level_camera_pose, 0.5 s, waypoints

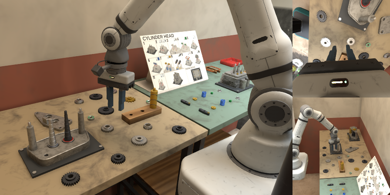R -81 371 724, 0 100 0, -90 0 44, 31. Base. Camera 496, 2 42 91, 100 -6 0
R480593431500600500410500544031 B500500500

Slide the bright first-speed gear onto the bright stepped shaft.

R507604447500600500403500523031
